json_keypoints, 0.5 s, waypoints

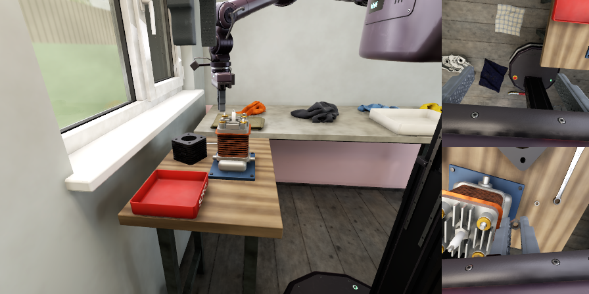R 481 -273 194, 0 0 -100, 35 -94 0, 12. L 434 226 399, 0 0 -100, 0 -100 0, 110. Base. Camera 369 512 383, 14 -91 -40, -99 -14 -2
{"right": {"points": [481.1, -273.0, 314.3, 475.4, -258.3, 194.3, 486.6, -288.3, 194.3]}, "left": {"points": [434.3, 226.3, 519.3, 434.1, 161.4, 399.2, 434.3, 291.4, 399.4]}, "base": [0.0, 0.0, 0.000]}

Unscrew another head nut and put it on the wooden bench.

{"right": {"points": [494.6, -304.7, 269.3, 500.2, -296.5, 149.3, 488.5, -312.8, 149.3]}, "left": {"points": [433.9, 226.6, 519.3, 433.9, 161.7, 399.2, 434.0, 291.7, 399.3]}}
